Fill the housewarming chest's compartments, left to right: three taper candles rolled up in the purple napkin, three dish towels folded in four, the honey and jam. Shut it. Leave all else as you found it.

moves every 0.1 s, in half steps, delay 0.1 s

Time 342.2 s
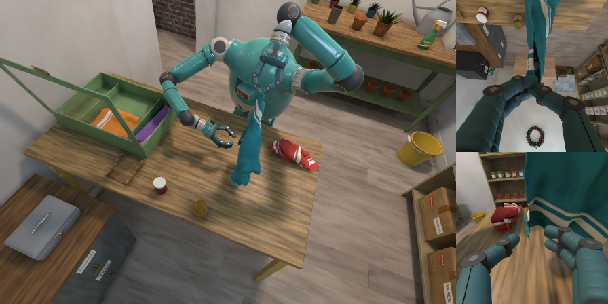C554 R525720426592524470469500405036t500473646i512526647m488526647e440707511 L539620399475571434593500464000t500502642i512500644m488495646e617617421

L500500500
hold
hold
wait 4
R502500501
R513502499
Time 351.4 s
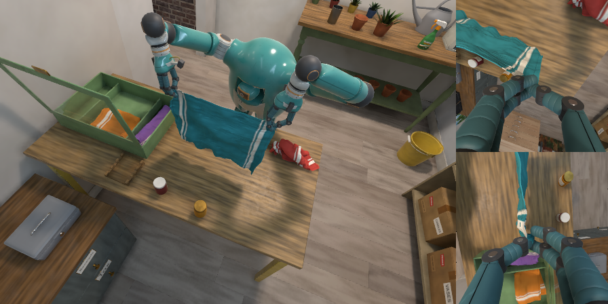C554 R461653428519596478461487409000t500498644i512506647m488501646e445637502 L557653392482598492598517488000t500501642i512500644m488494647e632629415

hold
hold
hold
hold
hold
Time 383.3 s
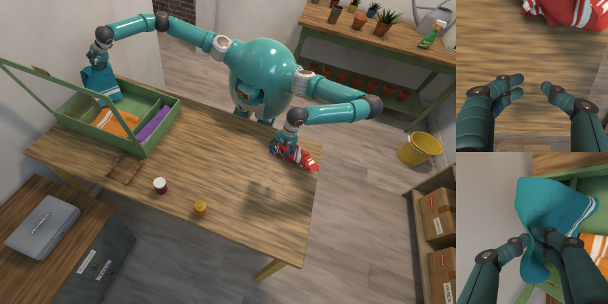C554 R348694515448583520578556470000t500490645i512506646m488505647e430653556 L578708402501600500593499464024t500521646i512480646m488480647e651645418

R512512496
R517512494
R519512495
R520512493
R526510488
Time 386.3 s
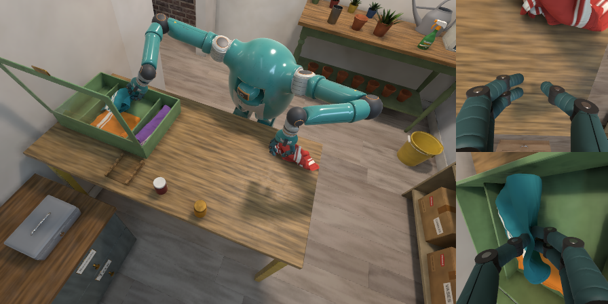C554 R392725498446582520576557471000t500490645i512506646m488505647e429656557 L578708402501600500593499464024t500521646i512480646m488480647e651645418

R523530490
R523528490
R515518493
hold
hold
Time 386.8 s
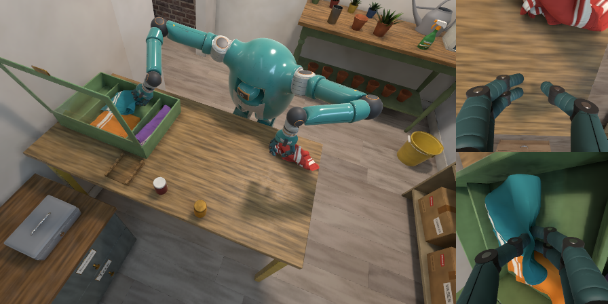C554 R397731496446582520576557471000t500490645i512506646m488505647e428658553 L578708402501600500593499464024t500521646i512480646m488480647e651645418

hold
R505502498
R511504494
R514506492
R514506492
R510504495
hold
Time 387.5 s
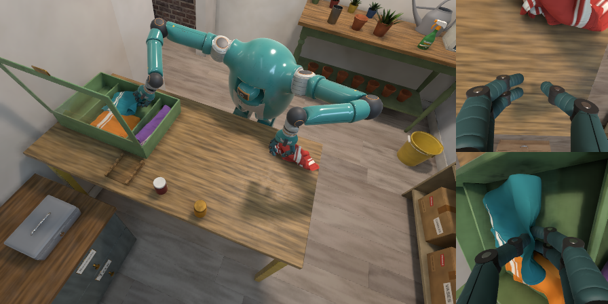C554 R400733494446582520576557471000t500490645i512506646m488505647e428659551 L578708402501600500593499464024t500521646i512480646m488480647e651645418

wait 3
Rt500517491i500486493m500487493
Rt500505496i500498497m500499497
Rt500490500i500512500m500513500
Rt500485501i500517501m500518501
Rt500484502i500518501m500518501
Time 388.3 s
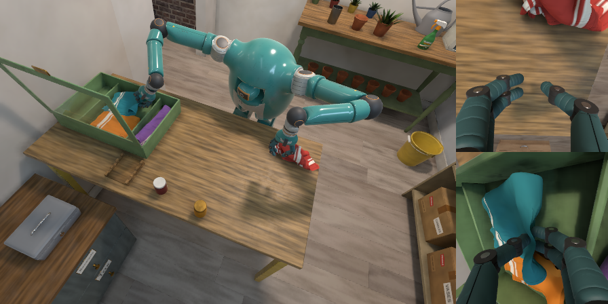C554 R400733494446582520577557471002t500489644i512509645m488508645e428659551 L578708402501600500593499464024t500521646i512480646m488480647e651645418

Rt500491501i500510500m500510500
Rt500497500i500503500
hold
Rm500499500
R501498498m500499500
hold
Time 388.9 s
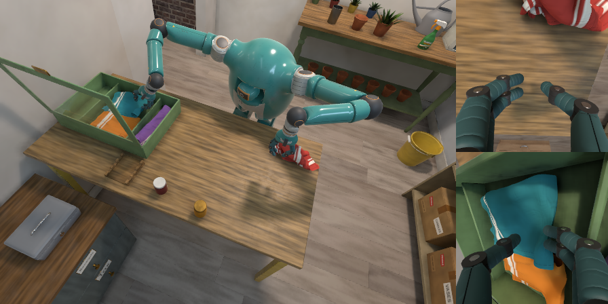C554 R400733494446582520577557471032t500475645i512524647m488524646e428659551 L578708402501600500593499464024t500521646i512480646m488480647e651645418

hold
R502500501
hold
hold
R500498500
hold
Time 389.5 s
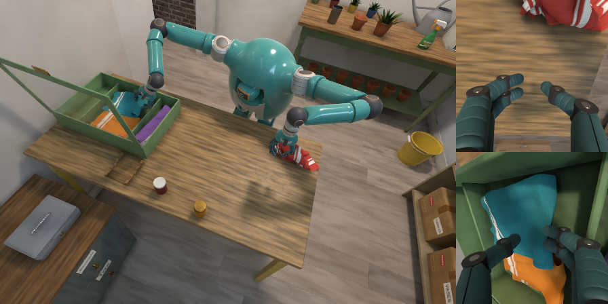C554 R401732494446582520577557471032t500475645i512524647m488524646e428659551 L578708402501600500593499464024t500521646i512480646m488480647e651645418

hold
hold
R510490495
R520478493501500498500
R523474491
R523474491499500497500
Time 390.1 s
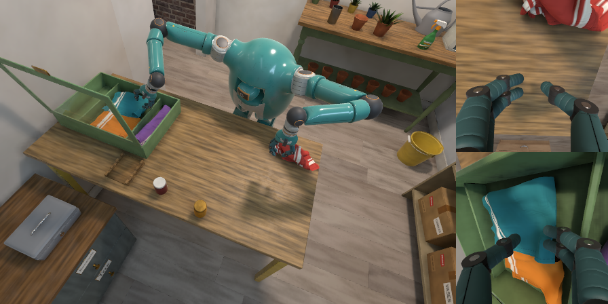C554 R403730493447582520577557471032t500475645i512524647m488524646e428658551 L578708402501600500593499464024t500521646i512480646m488480647e651645418

R523474490
R523474490500502496500
R531470486497504492500
R538462480493508491500
R543456476492512488500
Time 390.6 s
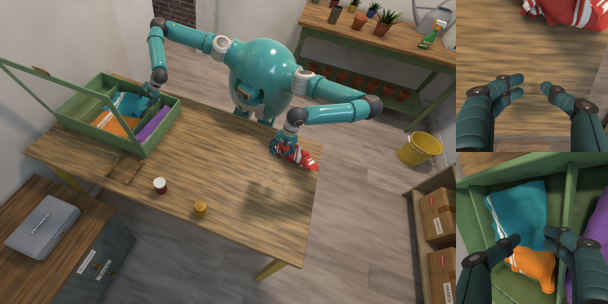C554 R410723490450585519578553469032t500475645i512524647m488524646e428656550 L578708402501600500593499464024t500521646i512480646m488480647e651645418

R548454469489514485500
R551454468487516484500
R553454469489516485500
R553454469489516485500e503484475
R553454469487516482500e505480476
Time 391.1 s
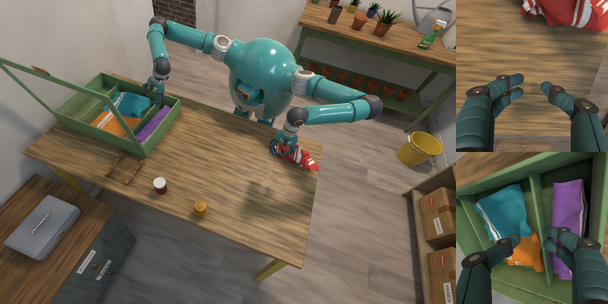C554 R423711482463592516579540454032t500475645i512524647m488524646e428654545 L578708402501600500593499464024t500521646i512480646m488480647e651645418

R552452471487516482500
R553452469489516485500
R551454468489516485500
R547458471489514485500
R530474484493508491500
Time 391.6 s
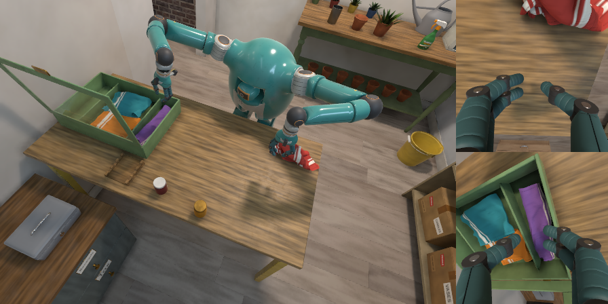C554 R437698474479597509576522438032t500475645i512524647m488524646e429650539 L578708402501600500593499464024t500521646i512480646m488480647e651645418

R511490494
hold
hold
R514502491498512489500t500498500i500502500m500502500 L516502502t500501500i500499500m500499500
R531504482495522479500 L535502505500502500500
